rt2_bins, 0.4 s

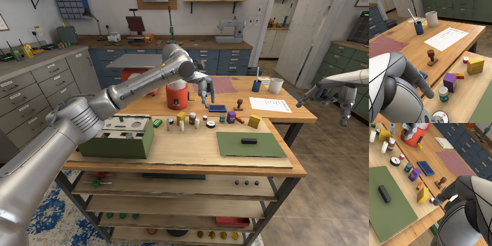R 564 -394 1044, 0 0 -100, 88 48 0, 74, tips 9 -10 133, 17 112 134, 7 47 80, -11 43 72. L 721 -78 989, -22 -32 -92, -85 53 1, 18, tips 15 -26 134, 17 -75 136, 7 -47 80, -11 -44 71. Base. Head 3 36. Camera 143 2 1301, 81 4 -59, 5 -100 0

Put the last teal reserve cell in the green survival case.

0 128 128 128 128 128 128 74 128 128 128 128 128 128 128 128 128 128 128 128 158 79 95 134 124 132 209 128 128 128 128 128 128 128 128 128 128 128 128 128 128 128 128 128
